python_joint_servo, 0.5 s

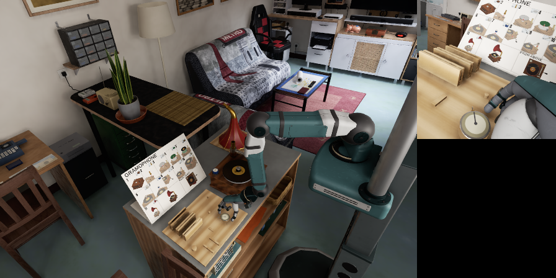R joints -30 81 108 -58 36, 460 270 35, 6 44 -90, 100 4 8, 38, tips 15 10 124, 15 84 126, 6 43 74. Torso joints 925. Base. Camera -7 891 1107, 52 -60 -60, -79 -61 -7
arm.servo_j([-0.527, 1.422, 1.886, -1.008, 0.623])
arm.gripper.move(0.038)
arm.move_thumb(0.015, 0.010, 0.124)
arm.move_index(0.015, 0.084, 0.126)
arm.move_middle(0.006, 0.043, 0.074)
torso.move(0.925)
base.move(0.000, 0.000, 0.000)

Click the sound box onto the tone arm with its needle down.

arm.servo_j([-0.578, 1.360, 1.912, -0.978, -0.044])
arm.gripper.move(0.039)
